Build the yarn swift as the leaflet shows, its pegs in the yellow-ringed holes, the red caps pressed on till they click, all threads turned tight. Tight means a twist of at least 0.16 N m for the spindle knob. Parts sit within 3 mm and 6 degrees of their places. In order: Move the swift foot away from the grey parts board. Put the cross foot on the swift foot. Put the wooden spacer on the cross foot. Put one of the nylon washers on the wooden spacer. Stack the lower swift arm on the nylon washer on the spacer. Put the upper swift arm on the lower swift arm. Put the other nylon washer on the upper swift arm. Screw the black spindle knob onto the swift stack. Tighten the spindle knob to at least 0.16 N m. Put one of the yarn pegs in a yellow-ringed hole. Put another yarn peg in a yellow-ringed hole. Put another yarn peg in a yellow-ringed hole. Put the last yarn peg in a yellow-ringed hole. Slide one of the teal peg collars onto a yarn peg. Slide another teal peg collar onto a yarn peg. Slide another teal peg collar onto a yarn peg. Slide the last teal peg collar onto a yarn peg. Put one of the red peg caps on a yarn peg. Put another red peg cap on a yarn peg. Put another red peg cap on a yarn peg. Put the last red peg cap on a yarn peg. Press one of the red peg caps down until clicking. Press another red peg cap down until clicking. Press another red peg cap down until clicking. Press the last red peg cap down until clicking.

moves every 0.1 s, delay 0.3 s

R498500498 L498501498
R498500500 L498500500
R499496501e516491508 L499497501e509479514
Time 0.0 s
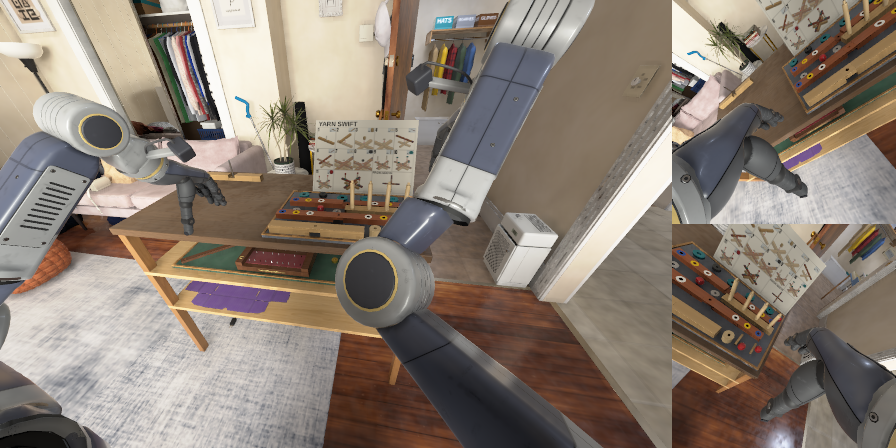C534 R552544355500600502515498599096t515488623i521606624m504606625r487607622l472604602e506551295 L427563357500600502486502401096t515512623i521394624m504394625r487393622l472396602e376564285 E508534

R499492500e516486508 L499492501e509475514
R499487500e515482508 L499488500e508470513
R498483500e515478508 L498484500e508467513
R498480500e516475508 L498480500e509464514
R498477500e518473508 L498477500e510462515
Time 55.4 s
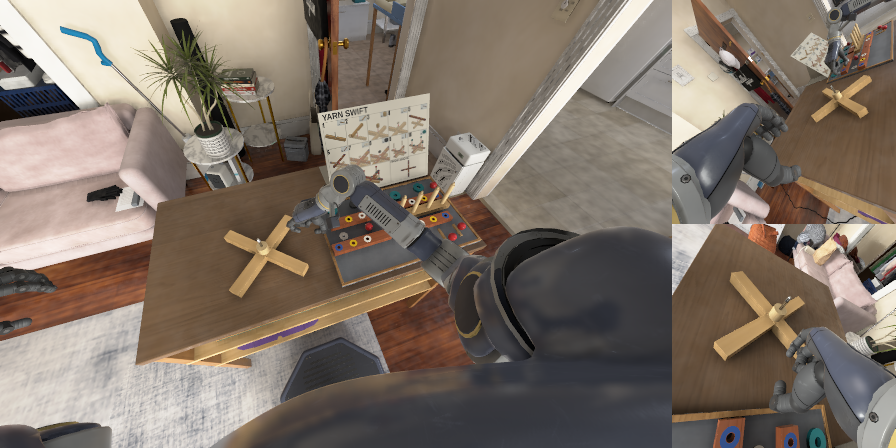C556 R482649343501600494400501503024t516521606i516577610m506543574r490540566l479539559e566619302 L361606278521591535452541422056t515489625i521418626m504418625r487417622l473416609e390595194 E481556

R532509508498475500500r500500502
R529509506498477500500l500500501
R522507505499483499500
R514505503500489499500
R507503501500494499500
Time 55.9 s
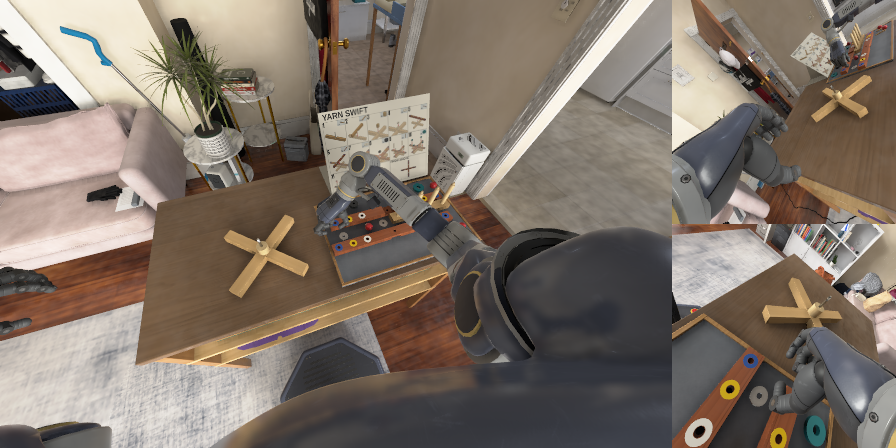C556 R500654347505599490411500454024t516520606i516574608m506543574r490540565l478539559e568612309 L361606278521591535452541422056t515489625i521418626m504418625r487417622l473416609e390595194 E481556

hold
hold
hold
R503508500
R504515501
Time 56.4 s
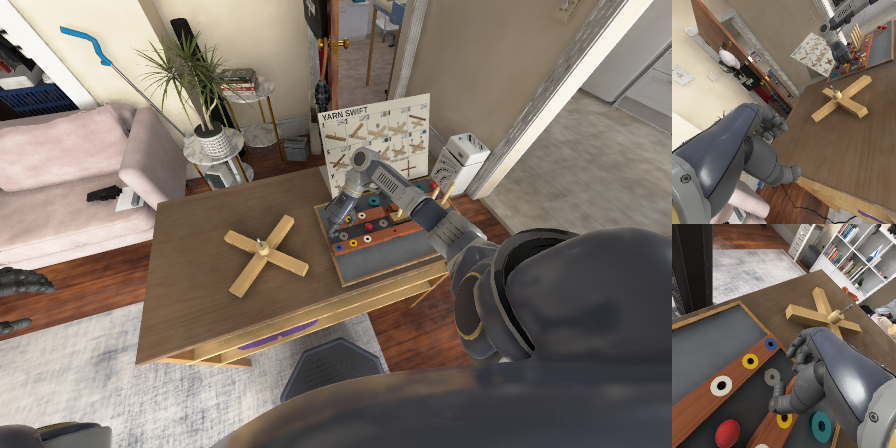C556 R507656349508599491422500438025t516519606i516575608m506543575r490540566l478539559e568609313 L361606277521591535452541422056t515489625i521418626m504418625r487417622l473416609e390595194 E481556

R503519501e499499501
R502519501t500503500i500496500e499499502
R501517500t501504500i501495500e498500501
R501513499i501495500
Ri501495500
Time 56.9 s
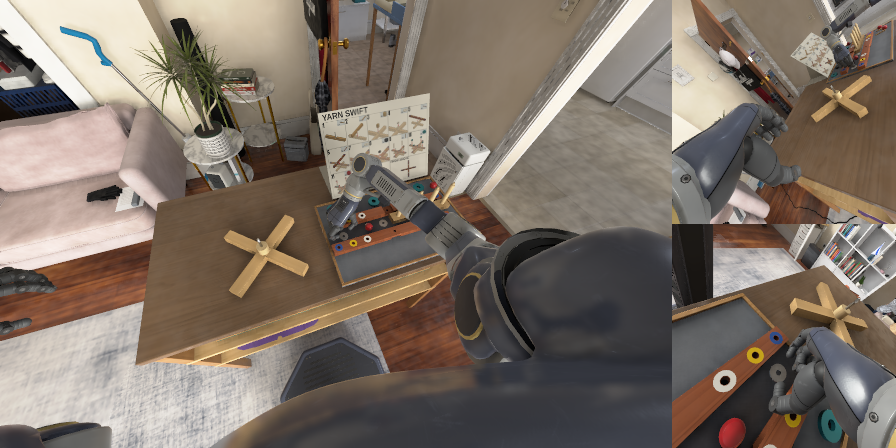C556 R508662349508599490422501438025t516519606i516574608m506543575r490540566l478539559e567610313 L361606278521591535452541422056t515489625i521418626m504418625r487417622l473416609e390595194 E481556

Rt500501500i500495500
Rt500503500i500495500
R501502500t500504500i500495500
Rt500504500i500495500
Rt500500499i500499500
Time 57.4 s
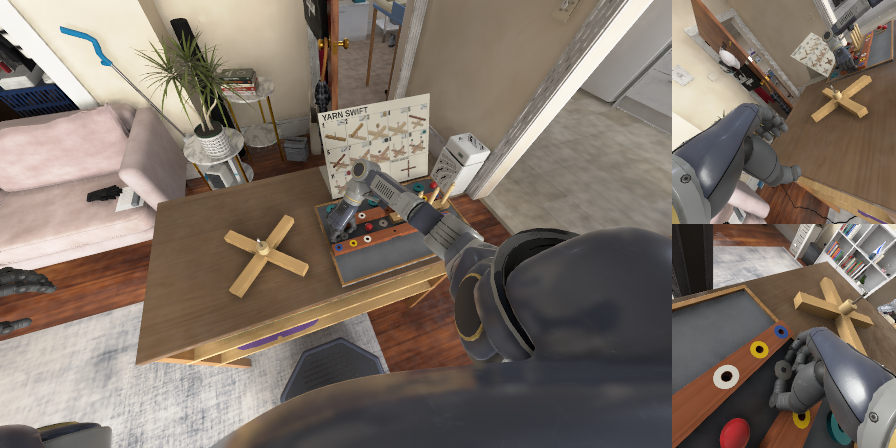C556 R508666349508599491422501438016t517524606i517566608m506543575r490540566l478539559e566610312 L361606278521591535452541422056t515489625i521418626m504418625r487417622l473416609e390595194 E481556

Rt500502499i500497498m500500499r500500499l501500499
Rt500505498i501495497m500500497r500500497l501500497
R501500500t500506498i501494497
R501495499m500500497r500500497l501500497
R498488499t500504498i501494498m500500497r500500497
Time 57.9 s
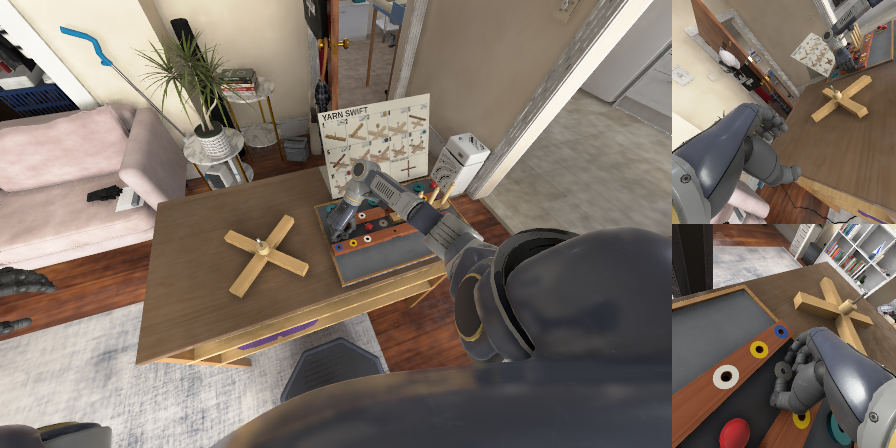C556 R508666349508599491422501438014t517525606i518564608m506543574r490540566l478539559e566610312 L361606278521591535452541422056t515489625i521418626m504418625r487417622l473416609e390595194 E481556

R489480497t500501499i501496499m500500497r500500497l501501498
R477475495m500500497l500501498
R463474492m500500497r500501498
R453475490m500501498
R448477489r500502499e473486517
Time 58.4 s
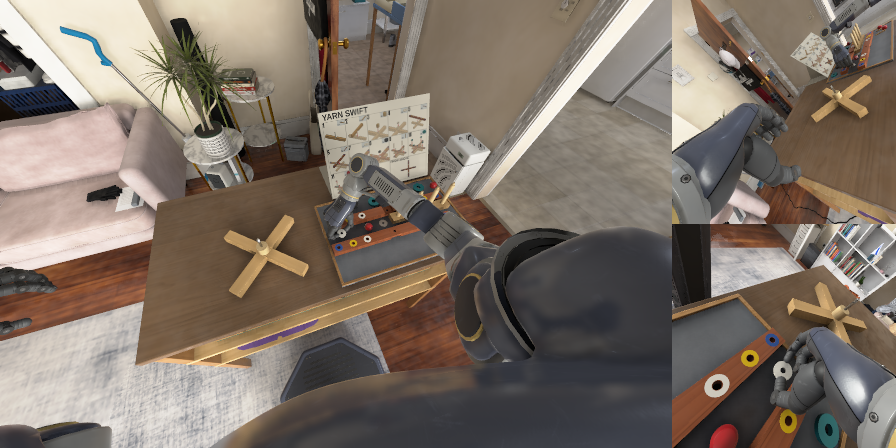C556 R504659348508599491421501438013t517526607i518565608m506543569r490540560l479540555e566609313 L361606277521591535452541422056t515489625i521418626m504418625r487417622l473416609e390595194 E481556

R447479488e469484518
R446481488t500501498e465484515
R446481488t500502498i500496498e461483513
R446481488i500497498e459481510
R447482488t499501499e457479508
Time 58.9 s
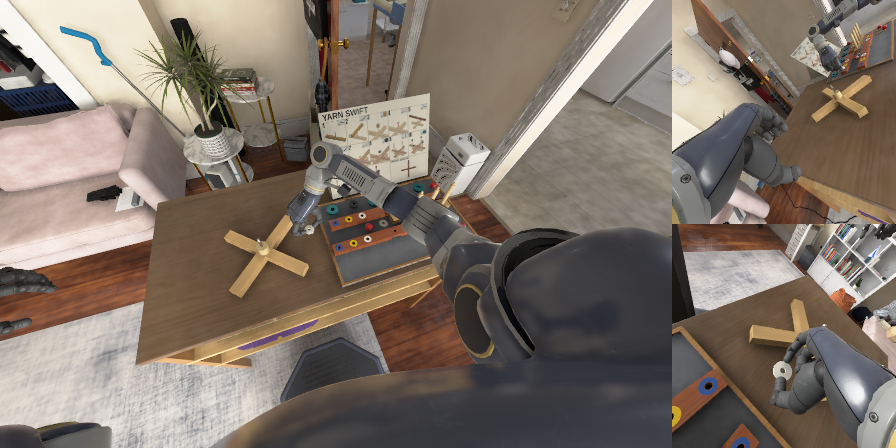C556 R477646343509599490422501438013t517526607i518564608m506544566r490542559l479540554e553604320 L361606277521591535452541422056t515489625i521418626m504418625r487417622l473416609e390595194 E481556

R450484488
R456489490t500502499i501495499
R472500493m500500499r499500499l500501499
R487509497t500503498i501495498m500500498r499501498
R497508499l500501498
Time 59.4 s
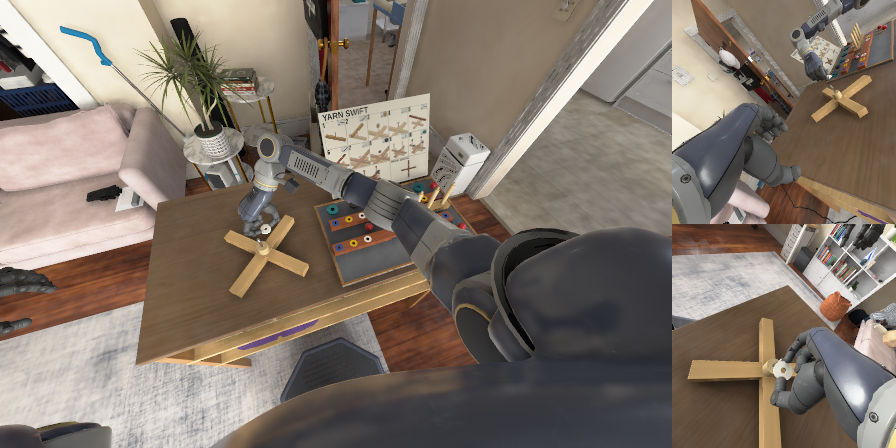C556 R448636337509599490422501438013t517526606i518565608m506544566r490542559l479540554e531595325 L361606277521591535452541422056t515489625i521418626m504418625r487417622l473416609e390595194 E481556

Rt499501499i500496498l500500499
Rt499500499m500500501r500500501l500500501
Rm500500502r500499502
Rl501499501
R503502498497500498500
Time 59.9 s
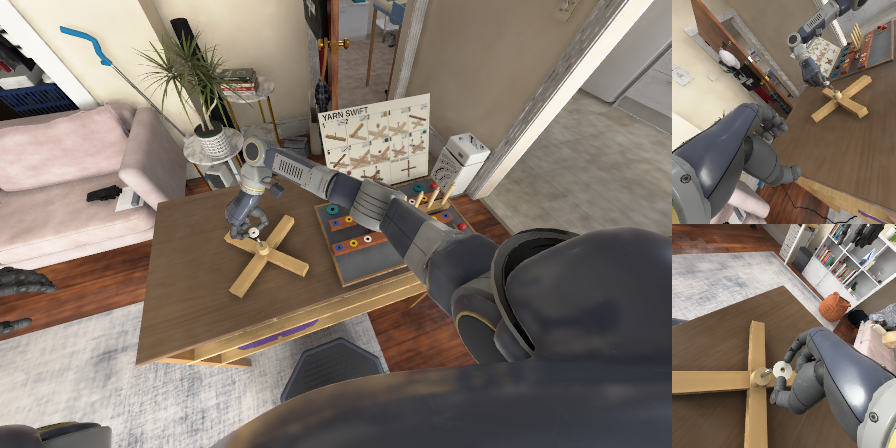C556 R442638336508599490422501438013t518526607i517565608m506544564r490543557l478541552e523593323 L362606278521591535452541422056t515489625i521418626m504418625r487417622l473416609e390595194 E481556

R504503497494500497500
R505503495491500497500
R506505494490500496500
R504509496493500497500
R503511498497500498500
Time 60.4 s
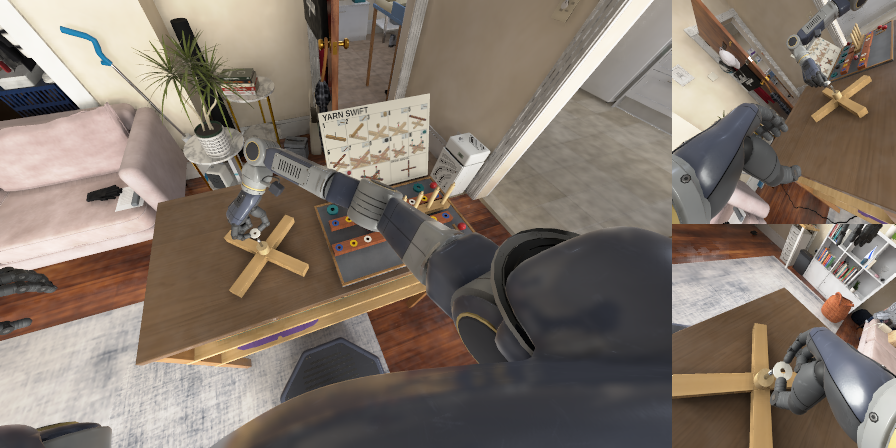C556 R443639335511598484422499438014t517526606i518564608m506544566r490542559l479540553e522592323 L361606278521591535452541422056t515489625i521418626m504418625r487417622l473416609e390595194 E481556

R502508499
hold
hold
R502500499
hold
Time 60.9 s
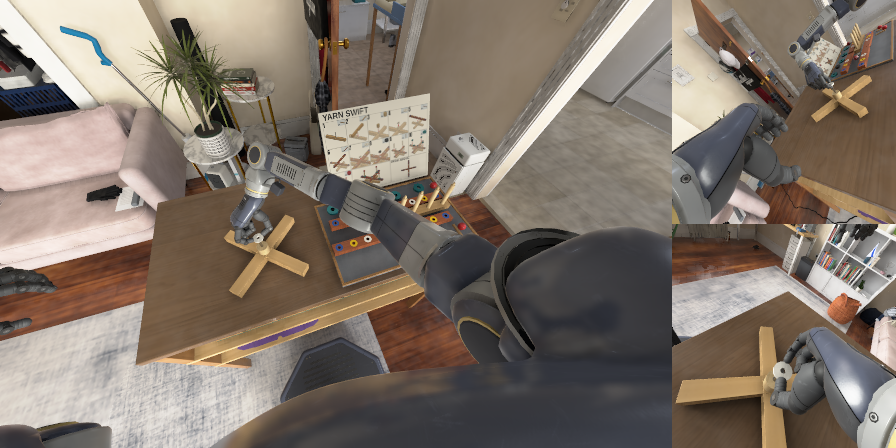C556 R444643333515596476421497438014t517526606i518564608m506544566r490542559l479540553e518592321 L362606277521591535452541422056t515489625i521418626m504418625r487417622l473416609e390595194 E481556

hold
hold
hold
hold
R500500499
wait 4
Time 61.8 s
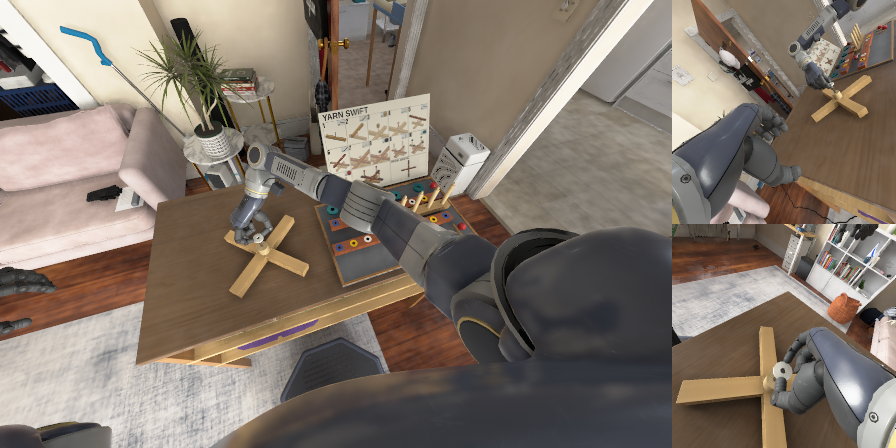C556 R444643333515596476421497438014t517526606i518564608m506544566r490542559l479540553e518592321 L362606277521591535452541422056t515489625i521418626m504418625r487417622l473416609e390595194 E481556

R502501499
R501501499499500500500
R501502499
R501504499
R502509500
R502517500
R501522499i501498499l500500501
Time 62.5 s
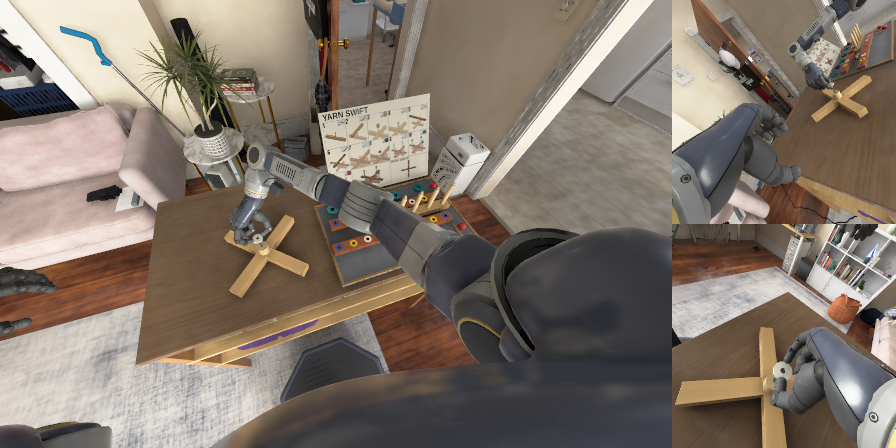C556 R444643333515596475421496438014t517526606i518564608m506544566r490542559l479540553e517592321 L362606277521591535452541422056t515489625i521418626m504418625r487417622l473416609e390595194 E481556

R501520499i500499500l500500501
R501516500t500499500i500501500l500500499
R501508500t500497500i500502500l500500499
Rt500496501i500504500
Rt499492501i499510500m500500503r500500502l500500502
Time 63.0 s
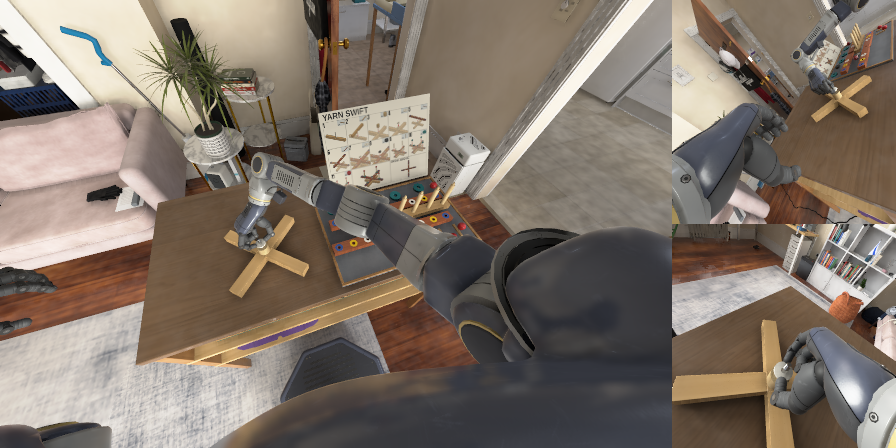C556 R444651333515596475421496438013t517526606i518564608m506544566r490542559l478540554e514593319 L362606278521591535452541422056t515489625i521418626m504418625r487417622l473416609e390595194 E481556

Rt499496500m500499505l500500503
Rm500500505l501500503
Rm500500504r500500502l500500503
Rm500500503r500500502l500500502
Rr500500502l500500502
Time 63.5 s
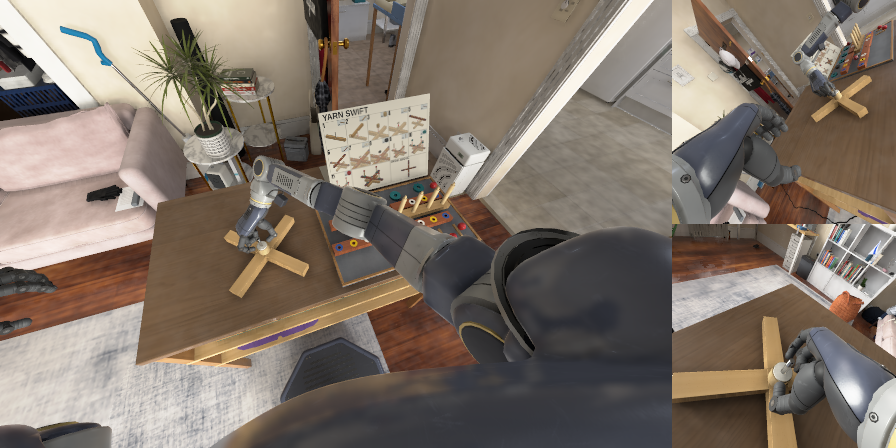C556 R444653333515596475421496438025t516519607i517573608m506544569r490541561l478540555e514593319 L362606278521591535452541422056t515489625i521418626m504418625r487417622l473416609e390595194 E481556

R501499499m500500501r500500502l501500501
R501492499r500500502
R501484500l501499501
R501475500r500499501
R501469499r500499501e509490510
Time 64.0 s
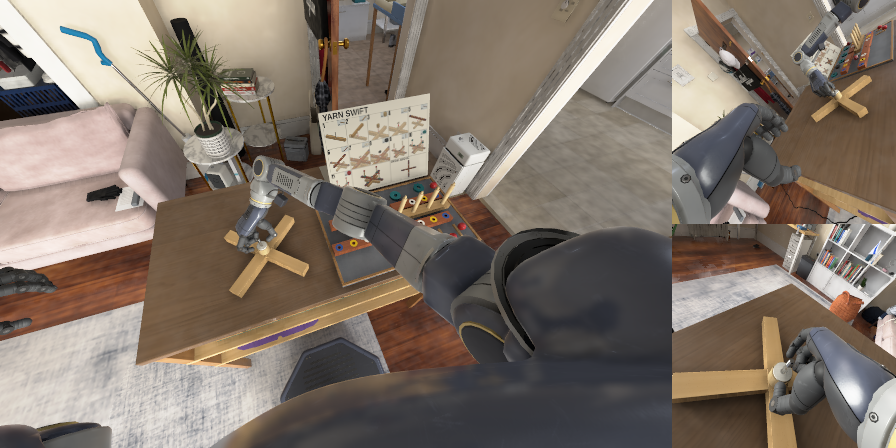C556 R444653333515596475421496438025t516519606i517575608m506544574r490541564l478540558e514593319 L362606278521591535452541422056t515489625i521418626m504418625r487417622l473416609e390595194 E481556

R501473499
R502481499
R501490499
hold
hold
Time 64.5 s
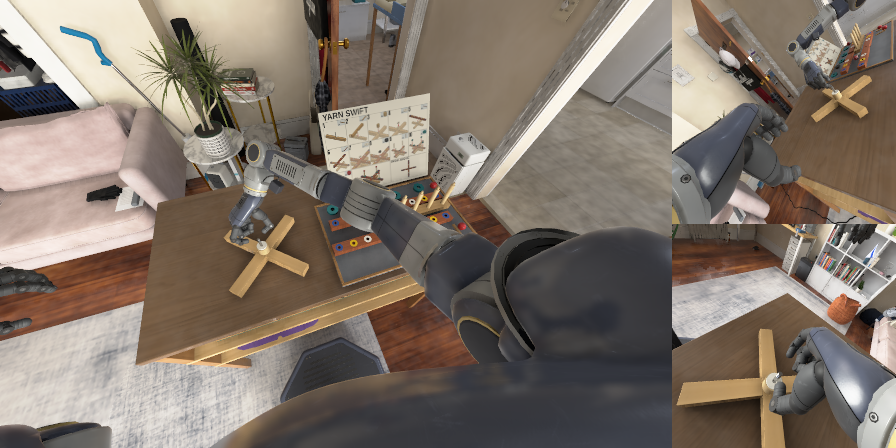C556 R444640333515596475421497438025t516519606i517575608m506544574r490540565l479539559e518591322 L362606278521591535452541422056t515489625i521418626m504418625r487417622l473416609e390595194 E481556

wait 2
Rt501498504i499503506m500500505r500499501
Rt503491513i500513514m499502521r500498514l501498505
Rt501480516i502523515m498523541r498511539l501501526
Rt497474511i504524508m498555543r497546552l497524546
Rt498479504i505514502m499551526r497560538l491559537
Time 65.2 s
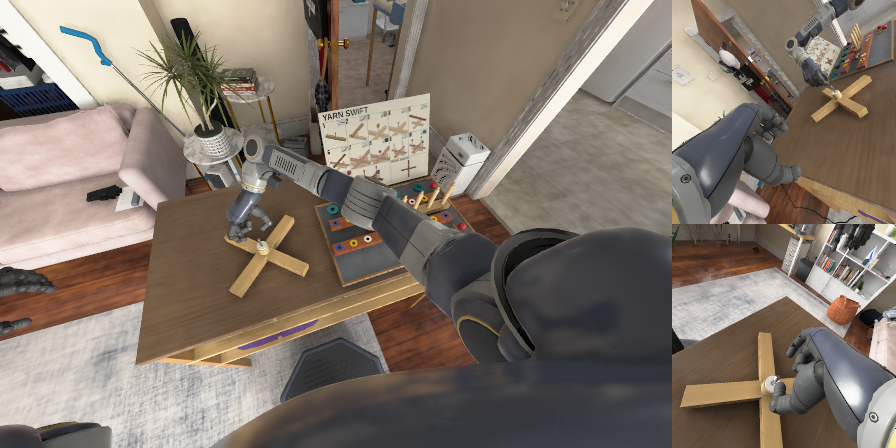C556 R444637333515596475421496438026t516519607i516576610m506543575r490540566l479539559e518590323 L362606277521591535452541422056t515489625i521418626m504418625r487417622l473416609e390595194 E481556

Rt499490500i503505500m500535507r500547514l492558515
Rt500497499i501501500m500516500r501524500l497534497
Ri500501500r500512498l501512495
R503500500t499504501i500494501m500496499r500499499l501492503
R508495502501503501500t499512501i500488501m500489499r500490499
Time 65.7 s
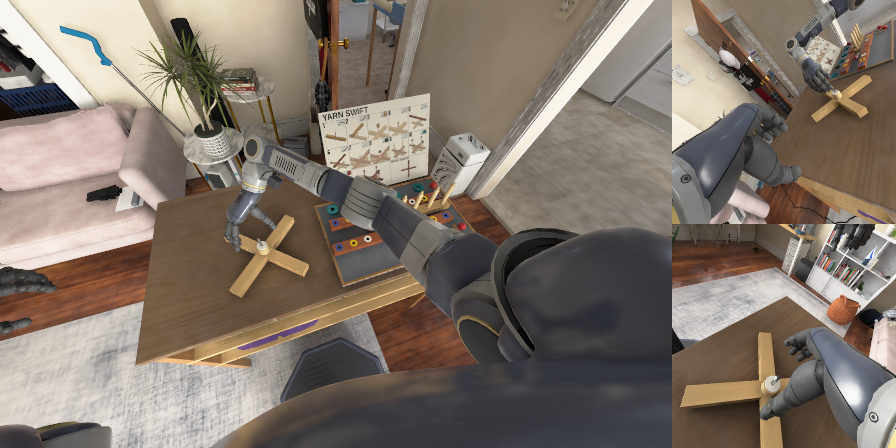C556 R444637333515596475421496438096t516489623i521605624m504598626r487595624l472590609e518590323 L362606277521591535452541422056t515489625i521418626m504418625r487417622l473416609e390595194 E481556

R515491505502508501500t499516501i500490500m500488500r500489500l500488503
R527493510502515501500t500512500i500493499m500487500r500489500l500489500
R538498514503521501500t500511500i500491499m500488500r500488500
R545501517503525501500t500513500i500489500m500488500r500489500e561523495
R546503517503527501500t500511500i500489500m500489500r500489500e559522488
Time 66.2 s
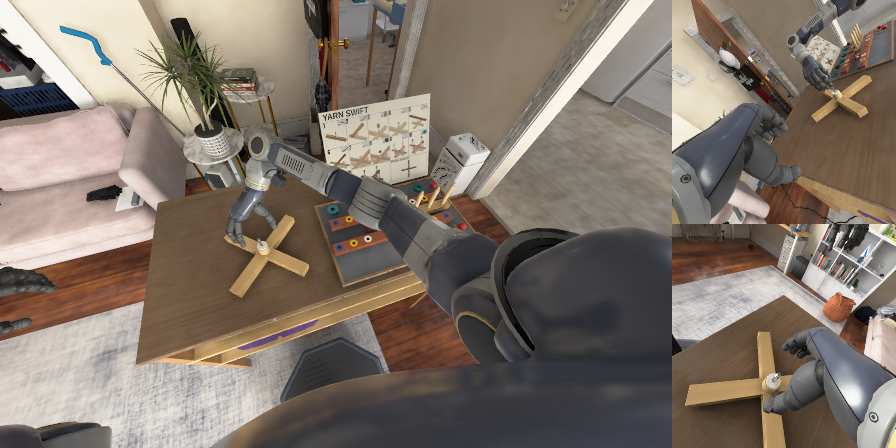C556 R447635334513596476418497443079t515500625i521593626m504595625r487595622l473586610e525593324 L362606278522591535452541422056t515489625i521418626m504418625r487417622l473416609e391595194 E481556

R546505516504527501500t500503500i500495500m500495500r500495500e552522481
R546506516504527500500t500502500i500495500m500496500r500496500e546521476
R546507517504527499500i500499500m500499500e539518474
R546507518504527499500t501507499i500497500m500498500e533517472
R546507518504527499500t500501500
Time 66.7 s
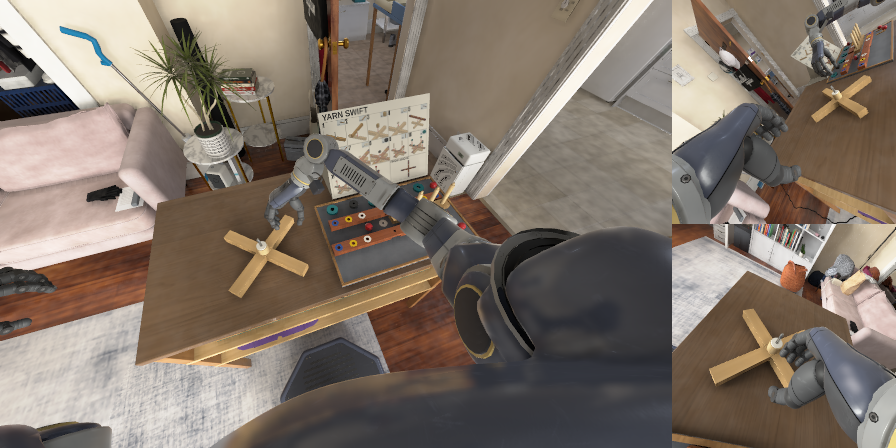C556 R469635343500598479401497486048t515516624i521579625m504577625r488578622l473578609e555607318 L361606277521591535452541422056t515489625i521418626m504418625r487417622l473416609e390595194 E481556

R547507517504526498500t500505500i500496500m500498500
R546506517504526497500t500498500i500499500m500501500
R546507517503527497500m500501500
R546507517503527497500e509508478
R546507518503527496500t500499500e507506481
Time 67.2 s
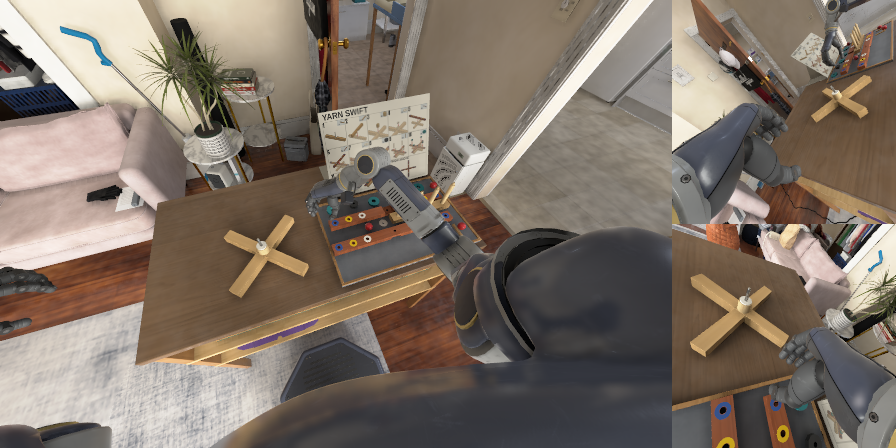C556 R494638354493599488407498538041t515520624i521575625m504575625r488577622l473578609e572618300 L361606278521591535452541422056t515489625i521418626m504418625r487417622l473416609e390595194 E481556

R545507518502527496500e503505485
R544508517502527496500e501504488
R542510516502525496500
R537511515501522496500
R525515510500514497500
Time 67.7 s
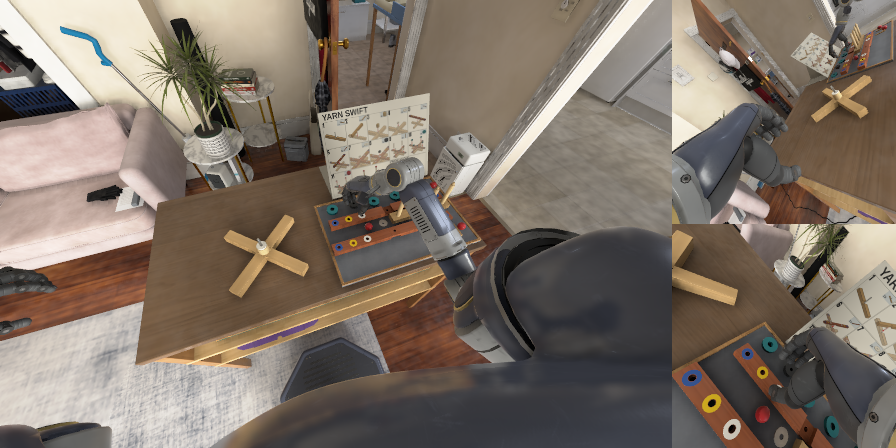C556 R518642364495600497439499579043t515518624i521575625m504576625r488577622l473578609e575624286 L361606278521591535452541422056t515489625i521418626m504418625r487417622l473416609e390595194 E481556

R513516504500507498500
R505511501
hold
R501501499
hold
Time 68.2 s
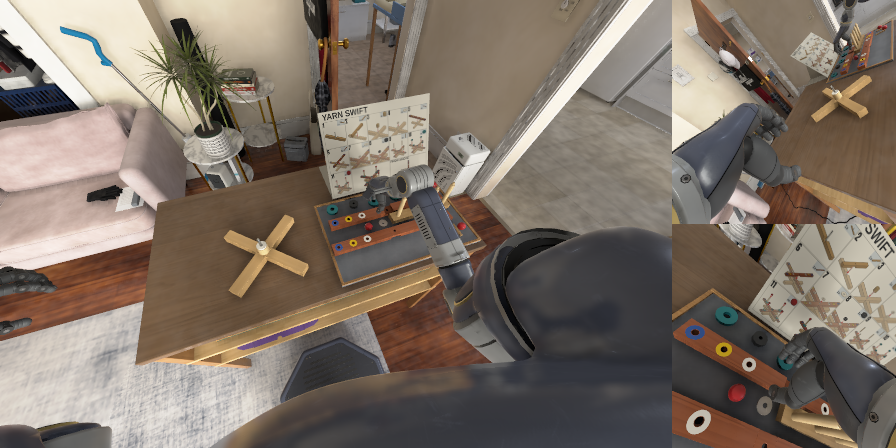C556 R535648370500600499468501595043t515518624i521575625m504576625r488577622l473578609e574627280 L361606278521591535452541422056t515489625i521418626m504418625r487417622l473416609e390595194 E481556

R501502499501500500500
R502508500503500501500
R502516500505500502500
R502521499505500502500
R502523499503500501500t500504500i500495500m500496500r500495500l500496500
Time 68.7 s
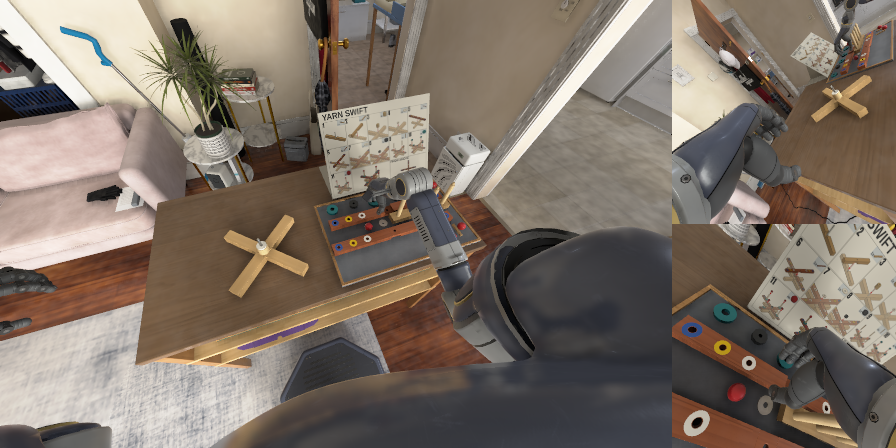C556 R535649371500600500468500595043t515518624i521575625m504576625r488577622l473578609e573627280 L361606278521591535452541422056t515489625i521418626m504418625r487417622l473416609e390595194 E481556

R502520500t500505500m500495500l500495500
R501514500i500495500m500495500r500495500l500495500
R501508499t500504500i500495500m500495500r500494500l500495500
R501503499t500503500i500494500m500495500r500494500l500495500
Rt500499500i500499500m500499500r500497500l500494500
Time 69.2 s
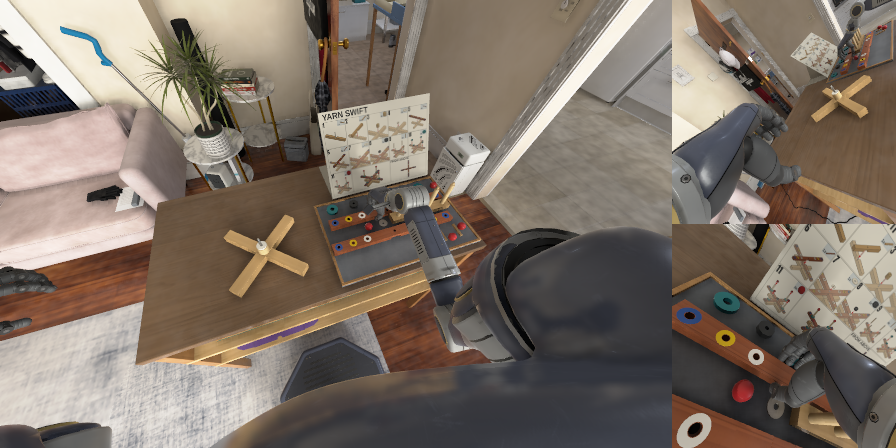C556 R535659371498600506469494595035t515521624i521571625m504572625r488572622l473574609e568631272 L361606278521591535452541422056t515489625i521418626m504418625r487417622l473416609e390595194 E481556

Rt501511498i500494498m500498499r500498499
Rt502524493i500489496m500496498r500496499
Rt503532489i500484495m500493497
Rt503530490
Rt503530490i499483495m500492498r501495498l500498500
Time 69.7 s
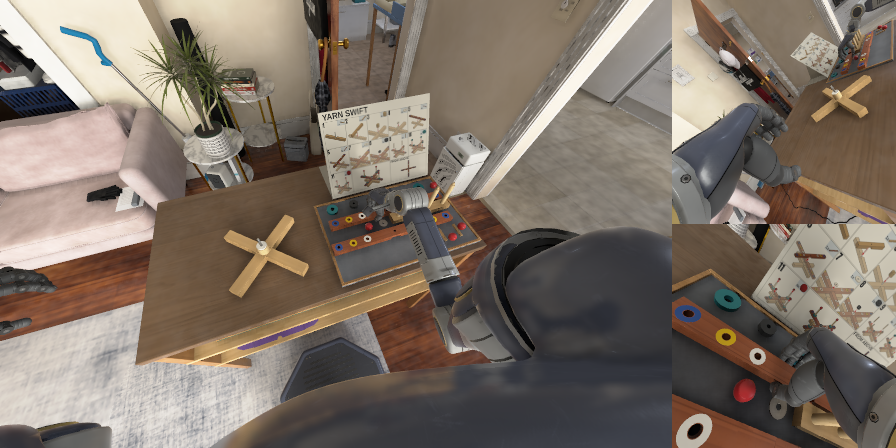C556 R535661371498600506469494595030t515524624i521568625m504569625r487568622l473566609e567631271 L361606278521591535452541422056t515489625i521418626m504418625r487417622l473416609e390595194 E481556

R501500499
R501494500
R501486500r500496499
R501475499e512494511
R501465499e516491517
R501453499e520487525
R500444499e522482533
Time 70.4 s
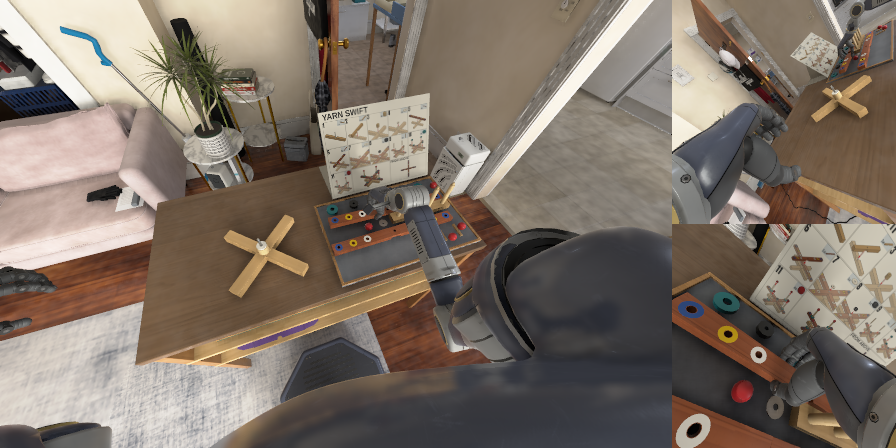C556 R535658371498600506469494595028t516525624i521568625m504568625r488568621l472564609e568630272 L361606278521591535452541422056t515489625i521418626m504418625r487417622l473416609e390595194 E481556

R495440498500502500500e521478539
R486442495500503500500e515475544
R472452490500506499500t500529490m501492497e504476545
R458464486500509498500e491478546
R448482483500511498500e478483542
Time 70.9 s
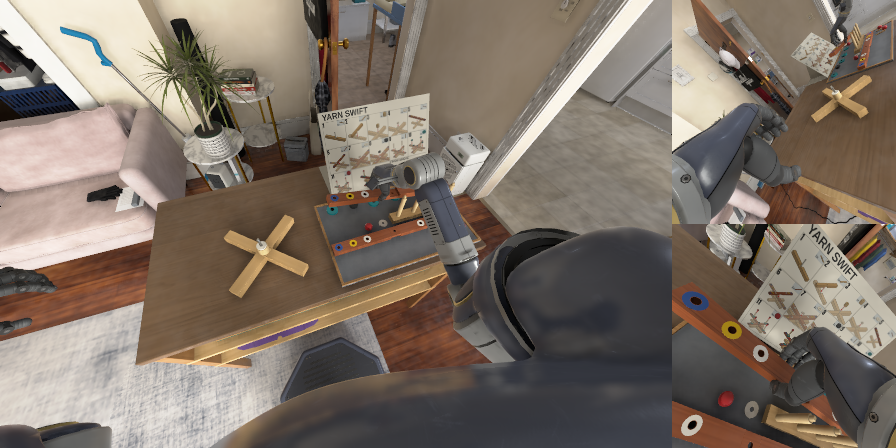C556 R535634371498600506469494595028t517525624i521568625m504568625r487568621l472564609e577624285 L361606278521591535452541422056t515489625i521418626m504418625r487417622l473416609e390595194 E481556

R443497482501512499500e469487537
R442506481501512499500
R443509481500512498500
R443511481500512498500
R442512481500512499500e446485521
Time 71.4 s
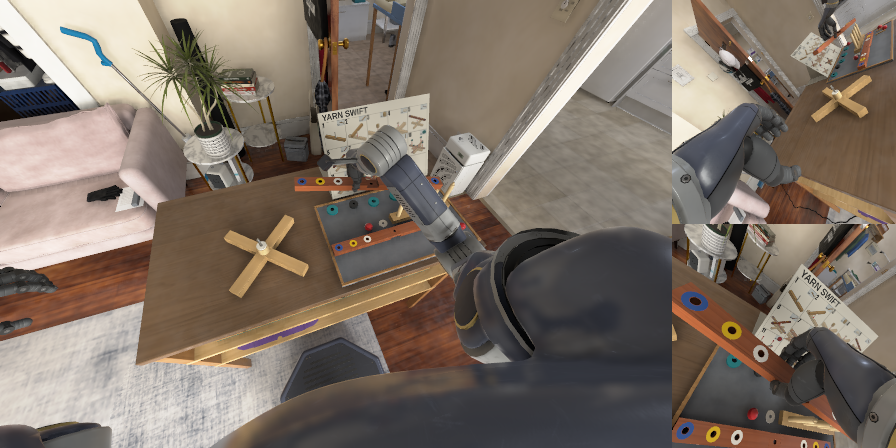C556 R511615363501600507486494599028t516525624i521568625m504568625r487568621l472564609e570615305 L361607278521591535452541422056t515489625i521418626m504418625r487417622l473416609e390595194 E481556

R442512481500512499500e443483516
R442511481500512499500e439482509
R442511480500512499500e437481502
R442510481500512499500
R442511481500512499500
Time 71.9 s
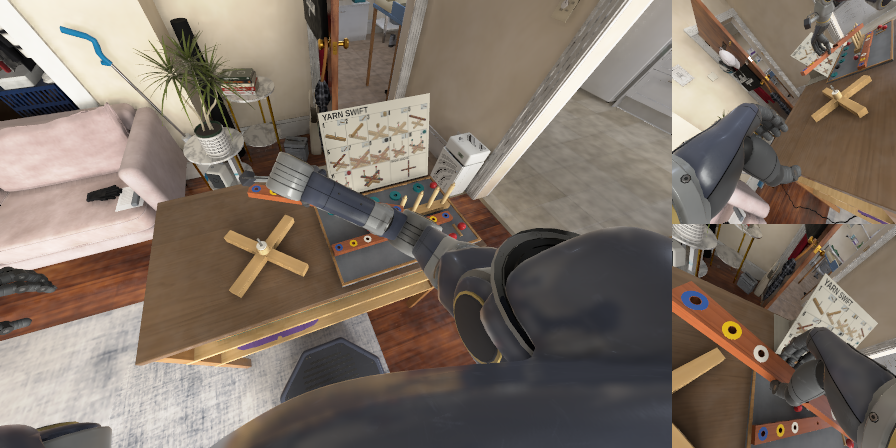C556 R479621354506600506509494599028t516525624i521568625m504568625r487568621l472564609e543609316 L361606277521591535452541422056t515489625i521418626m504418625r487417622l473416609e390595194 E481556

R443511481500511499500
R449512483500510499500
R456513485499509499500t499529489
R471515489499506500500
R486516494500503500500
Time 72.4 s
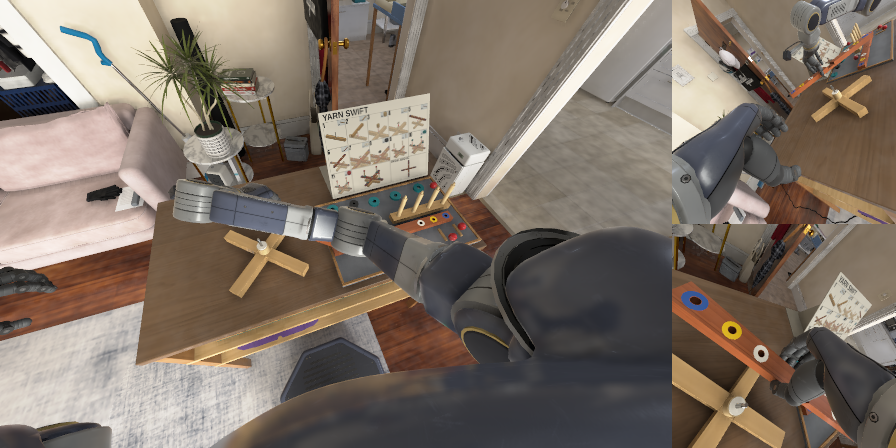C556 R446627344510599504532493594028t516525624i521568625m504568625r487568621l472564609e509599311 L362606278521591535452541422056t515489625i521418626m504418625r487417622l473416609e390595194 E481556

R497512498
R501504500
hold
hold
R500501499500499499500
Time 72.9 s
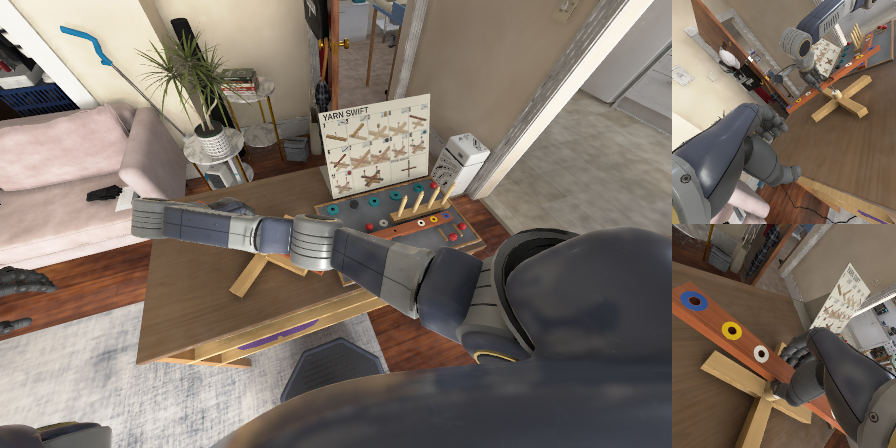C556 R432634339511599502542493591028t516525624i521568625m504568625r487568622l472564609e493592301 L362606278521591535452541422056t515489625i521418626m504418625r487417622l473416609e391595194 E481556

R500503499500498498500
R500504499500498498500
R501506499
R501507500500500499500
R502507500t500529490m500491496
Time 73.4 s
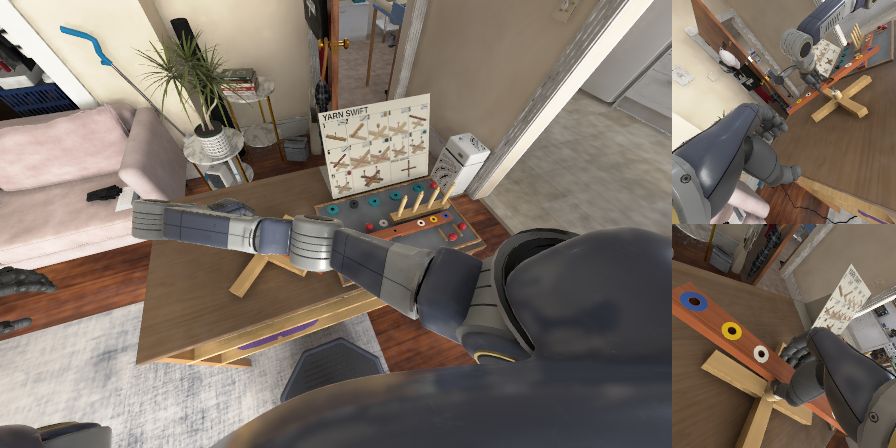C556 R432635339512599502540493591028t515525624i521568625m504568625r487568622l472564609e493592301 L362606278521591535452541422056t515489625i521418626m504418625r487417622l473416609e391595194 E481556

R501506499
R502507499
hold
hold
R501500499
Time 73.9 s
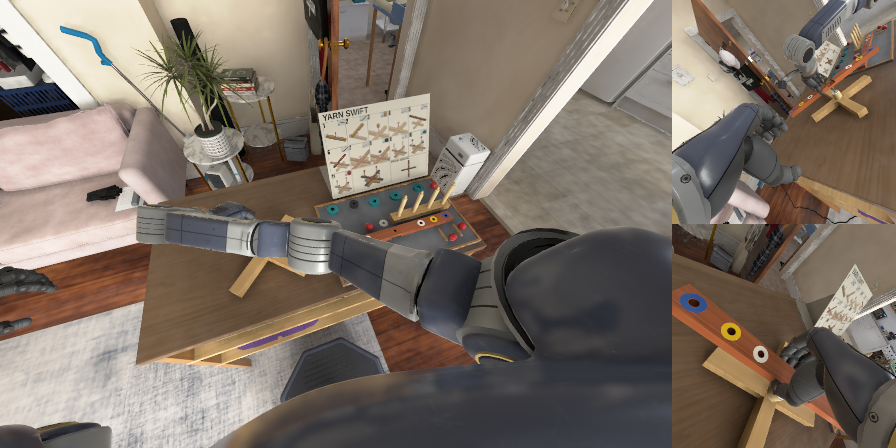C556 R432638339514599502539492592028t515525624i521568625m504568625r487568621l472564609e492592300 L362606278521591535452541422056t515489625i521418626m504418625r487417622l473416609e391595194 E481556

hold
R501501499
R501509499499500499500
R501518499t499522493i500487496m501493497r500497499
R501518500t500508498i500496499m500498499r500499500
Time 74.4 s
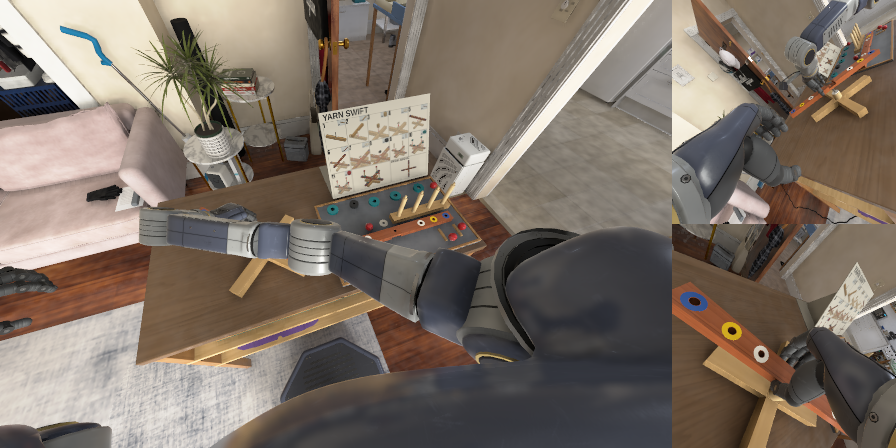C556 R432640339514599502539492592028t515525624i521568625m504568625r487568622l472564609e492592299 L362606278521591535452541422056t515489625i521418626m504418625r487417622l473416609e391595194 E481556

R501514500t500499500i500501500m500501500r500501500l500501500
R501507499500499500500t500498500i500502500m500502500r500502500l500503500
Rt501498500i500503500m500503500r500504500l500504500
Rt500497500i500504500m500504500r500504500l500505500
Rt500491500i500509500m500509500r500509500l500514500
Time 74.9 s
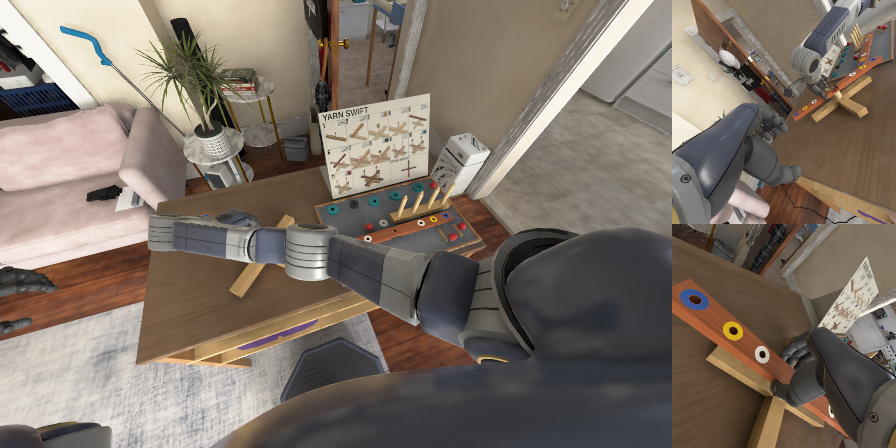C556 R432647339515599501539493592031t515523624i521569625m504569625r487569622l472564609e491593297 L362606278521591535452541422056t515489625i521418626m504418625r487417622l473416609e391595194 E481556

Rt500493500m500507500l500513500
hold
Rt500499500
hold
R501499500t500504500i500496500m500497500r500497500l500497500
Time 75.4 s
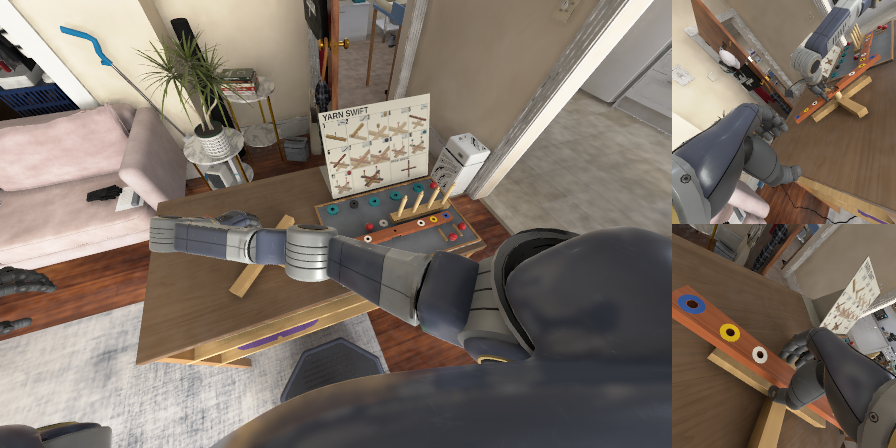C556 R432647339515599501538493592048t515515624i521578625m504578625r487578622l472579609e491593297 L362606278521591535452541422056t515489625i521418626m504418625r487417622l473416609e391595194 E481556

R501491500t500506500i500498500m500499500
R503480500t500503500i500497500m500498500
R508469500500499500500t500505500i500497500m500498500e509495517
R516465500500497500500t500499500i501500500m500499500
R530477502499495501500i501500500
R542492503499493502500i500501500
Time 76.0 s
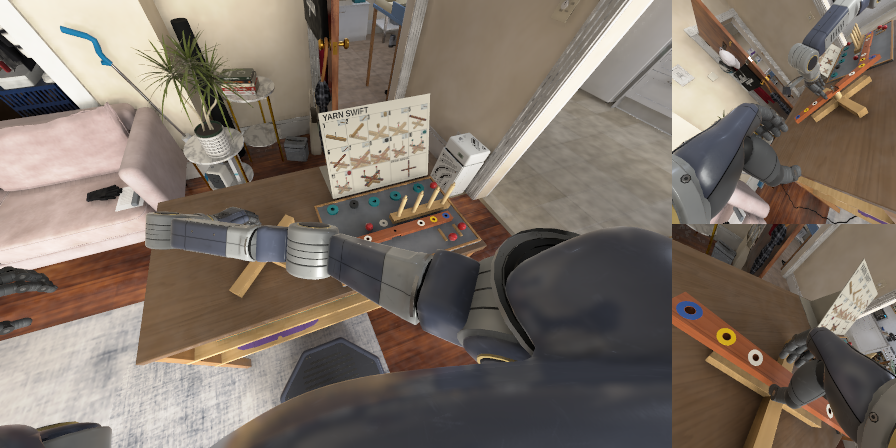C556 R432643339515599501539493592044t515518624i521577625m504577625r487577622l472579609e492592298 L362606278521591535452541422056t515489625i521418626m504418625r487417622l473416609e391595194 E481556

R549500503499491502500
R555504503499490502500
R560507504499489502500e562527509
R561509504499488501500e564524502
R561509504499488501500e563523492
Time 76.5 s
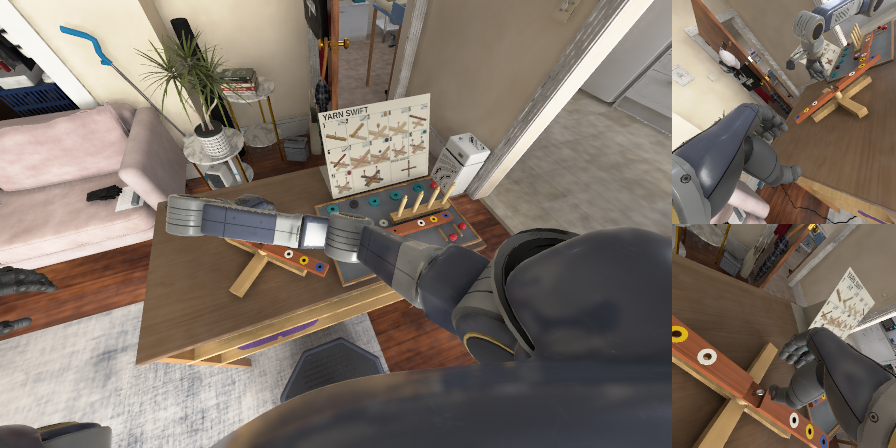C556 R449632340512599502528494596043t515518624i521576625m504576625r487577622l472578609e511603310 L362606278521591535452541422056t515489625i521418626m504418625r487417622l473416609e390595194 E481556

R561509504499489502500e562523482
R560509504499489502500e560521473
R559509504499489502500e550522458
R559509505498490502500e531528435
R560509505498490502500e504529419
